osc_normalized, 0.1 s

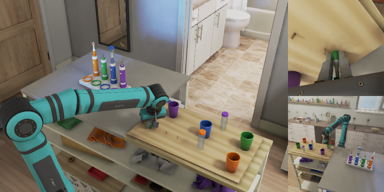R 496 -135 909, 23 26 -94, -76 65 0, 14. Base. Camera -548 -732 1856, 72 43 -55, 51 -86 -1

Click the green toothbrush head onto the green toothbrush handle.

[0.000, -0.001, 0.050, 0.000, 0.000, 0.000, 0.87, 0.000, 0.000, 0.000]
